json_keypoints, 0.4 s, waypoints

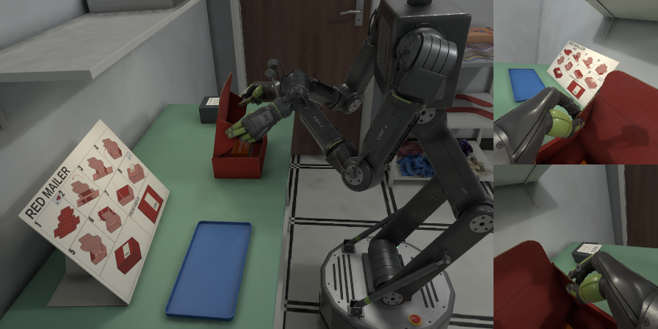R 539 -106 982, 81 24 -54, 33 -94 7, 0, tips 20 38 124, 29 54 127, 6 49 123, -10 43 56, -22 42 51. L 538 107 980, 80 -22 -55, -32 -94 -9, 0, tips 20 -40 124, 23 -56 126, 9 -53 125, -10 -43 56, -22 -42 51. Base. Camera 308 1133 1517, 16 -83 -53, -99 -13 -8
{"right": {"points": [442.7, -134.8, 1047.2, 536.1, -96.4, 981.7, 542.7, -115.2, 983.1], "thumb": [20.0, 38.2, 124.3], "index": [29.2, 53.5, 126.5], "middle": [6.4, 49.1, 123.5], "ring": [-10.1, 43.2, 55.5], "little": [-21.8, 41.5, 50.6]}, "left": {"points": [441.2, 133.1, 1046.7, 534.3, 97.5, 979.2, 540.7, 116.4, 981.1], "thumb": [19.7, -40.4, 124.1], "index": [22.6, -56.2, 126.0], "middle": [8.9, -53.1, 125.1], "ring": [-10.1, -42.9, 55.9], "little": [-22.0, -41.8, 50.9]}, "base": [0.0, 0.0, 0.000]}

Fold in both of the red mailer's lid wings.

{"right": {"points": [416.5, -132.4, 1011.5, 514.9, -89.6, 956.9, 522.2, -108.1, 959.3], "thumb": [18.2, 65.1, 111.9], "index": [18.7, 32.9, 117.0], "middle": [5.7, 42.4, 120.0], "ring": [-10.2, 43.5, 55.3], "little": [-21.0, 40.7, 51.2]}, "left": {"points": [413.9, 130.9, 1010.7, 512.2, 89.9, 954.4, 519.4, 108.3, 957.1], "thumb": [13.3, -64.5, 113.0], "index": [20.9, -40.6, 120.1], "middle": [4.6, -38.6, 117.5], "ring": [-10.2, -43.1, 55.8], "little": [-21.6, -41.8, 50.8]}, "base": [0.0, 0.0, -0.001]}
